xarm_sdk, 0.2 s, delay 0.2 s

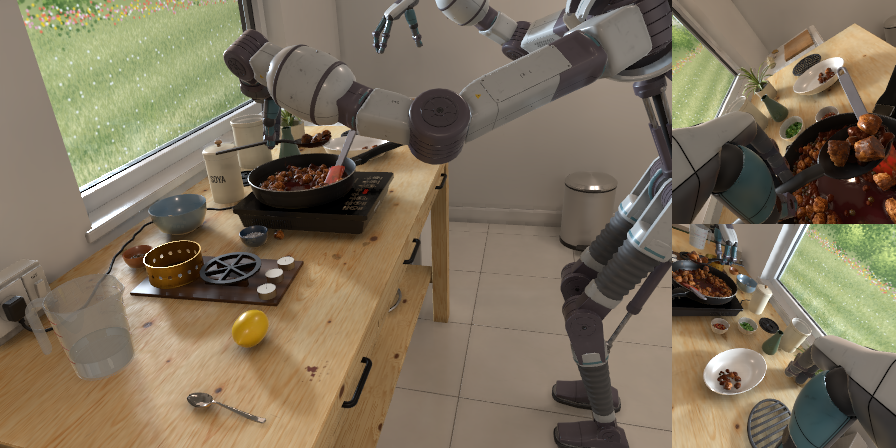R 681 -366 1214, 0 0 -100, 82 58 0, 119, tips 21 -14 152, 30 130 154, 6 130 155. L 868 326 1095, 7 3 -100, -31 95 1, 13, tips 21 -39 153, 29 -71 154, 6 -73 154. Base. Camera 260 1503 1461, 33 -84 -43, -94 -32 -10
right.set_servo_cartesian([681.4, -365.8, 1214.2, -179.7, 0.1, 125.1])
right.set_gripper_position(850)
right.move_thumb(21.3, -13.7, 151.9)
right.move_index(29.9, 129.6, 153.6)
right.move_middle(5.8, 130.3, 154.5)
left.set_servo_cartesian([867.8, 325.9, 1094.9, 179.6, 4.4, -162.0])
left.set_gripper_position(92)
left.move_thumb(21.3, -38.6, 152.9)
left.move_index(29.2, -71.2, 154.4)
left.move_middle(6.0, -72.5, 154.3)
base.move(0.0, 0.0, 0.0)

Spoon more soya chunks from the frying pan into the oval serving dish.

right.set_servo_cartesian([681.4, -365.9, 1214.1, -179.7, 0.1, 125.1])
right.move_thumb(21.2, -13.5, 151.9)
right.move_index(30.0, 129.5, 153.6)
right.move_middle(5.7, 130.2, 154.5)
left.set_servo_cartesian([861.1, 333.1, 1102.8, 180.8, 4.3, -148.6])
left.set_gripper_position(0)
left.move_thumb(24.6, -54.7, 148.0)
left.move_index(29.8, -57.4, 149.2)
left.move_middle(6.2, -69.6, 153.8)
base.move(0.0, -0.1, 0.0)
